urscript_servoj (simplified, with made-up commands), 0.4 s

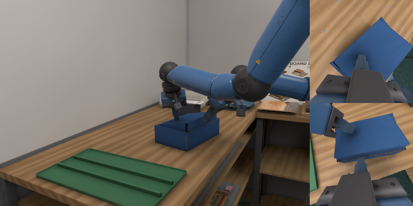R joints -42 3 101 -25 -75 42, 496 34 110, 62 0 -79, 0 -100 0, 0. L joints -7 23 76 25 -83 -44, 622 55 107, 21 -44 -87, -80 -59 11, 0. Torso joints 782. Base. Camera -20 882 394, 66 -72 -21, -74 -67 -3
right: servoj([-0.7320, 0.0556, 1.7594, -0.4408, -1.3155, 0.7372])
right: rq_move(255)
left: servoj([-0.1243, 0.4093, 1.3215, 0.4307, -1.4446, -0.7706])
left: rq_move(255)
set_torso([0.782])
set_base([0.000, 0.000, 0.0000])

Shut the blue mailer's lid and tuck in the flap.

right: servoj([-0.6801, -0.0760, 1.9775, -0.4065, -1.3737, 0.6526])
left: servoj([-0.1252, 0.4023, 1.2877, 0.4321, -1.4103, -0.7860])
set_base([0.000, 0.000, -0.0002])
